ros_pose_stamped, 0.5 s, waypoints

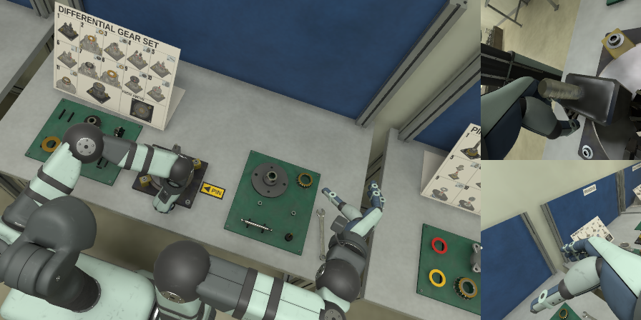R 384 -427 1379, 83 44 -35, 47 -88 -1, 81, tips 13 -10 103, 18 89 104, 3 90 105, -11 90 102. L 378 -34 901, 15 -19 -97, 87 -45 22, 20, tips 13 -17 104, 12 -62 105, 5 -38 53, -8 -35 48. Base. Camera 33 -221 2039, 45 2 -89, 31 -94 13
right_pose: {position: {x: 0.3844, y: -0.4274, z: 1.3793}, orientation: {x: -0.799, y: -0.197, z: -0.551, w: 0.139}}
right_gripper: {position: 0.0806}
right_thumb: {thumb_x: 0.0125, thumb_y: -0.0103, thumb_z: 0.1033}
right_index: {index_x: 0.0178, index_y: 0.0890, index_z: 0.1043}
right_middle: {middle_x: 0.0033, middle_y: 0.0896, middle_z: 0.1053}
right_ring: {ring_x: -0.0106, ring_y: 0.0899, ring_z: 0.1022}
left_pose: {position: {x: 0.3776, y: -0.0338, z: 0.9008}, orientation: {x: 0.851, y: 0.510, z: 0.014, w: 0.122}}
left_gripper: {position: 0.0203}
left_thumb: {thumb_x: 0.0128, thumb_y: -0.0169, thumb_z: 0.1044}
left_index: {index_x: 0.0117, index_y: -0.0619, index_z: 0.1051}
left_middle: {middle_x: 0.0054, middle_y: -0.0376, middle_z: 0.0530}
left_ring: {ring_x: -0.0084, ring_y: -0.0349, ring_z: 0.0481}
base: {forward: 0.0000, left: 0.0000, turn_left: 0.000}

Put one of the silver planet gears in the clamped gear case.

right_pose: {position: {x: 0.3842, y: -0.4274, z: 1.3793}, orientation: {x: -0.799, y: -0.198, z: -0.551, w: 0.139}}
left_pose: {position: {x: 0.3779, y: -0.0337, z: 0.9674}, orientation: {x: 0.851, y: 0.511, z: 0.014, w: 0.122}}
left_gripper: {position: 0.0047}
left_thumb: {thumb_x: 0.0138, thumb_y: -0.0375, thumb_z: 0.0985}
left_index: {index_x: 0.0148, index_y: -0.0414, index_z: 0.0994}
left_middle: {middle_x: 0.0054, middle_y: -0.0376, middle_z: 0.0529}
left_ring: {ring_x: -0.0084, ring_y: -0.0359, ring_z: 0.0472}
